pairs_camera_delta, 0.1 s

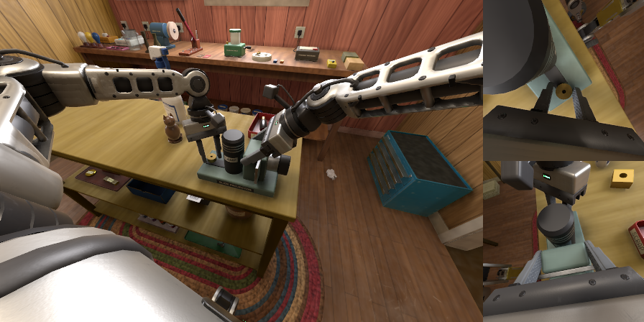R 25 -30 434, -65 37 66, 30 -67 68, 79. L -93 -16 503, 9 83 55, -91 30 -30, 37. Base. Head 27 45. Camera 1296, 0 -71 -71

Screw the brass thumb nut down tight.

R: position x=+0 y=+0 z=+0 rotation rx=+0.0 ry=-0.1 rz=-0.1 grip=-10 | L: position x=+0 y=+0 z=+0 rotation rx=+0.5 ry=-16.7 rz=-16.6 grip=+6 | base forward=+0 left=+0 turn_left=+0.0 | head pan=-0.1 tilt=-0.2
